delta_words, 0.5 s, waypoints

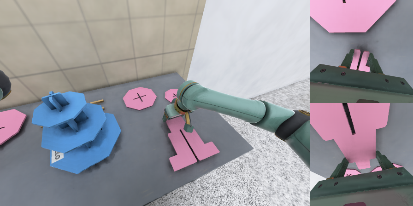R 87 421 318, -13 94 32, -93 -1 -36, 81. L -645 419 99, -5 100 6, 99 4 16, 43. Base. Head 0 46. Camera 465, 0 72 70, 100 0 0

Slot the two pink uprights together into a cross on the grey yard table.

R up 19 tipaway 0 close 10 L right 1 up 20 tipaway 0 close 10
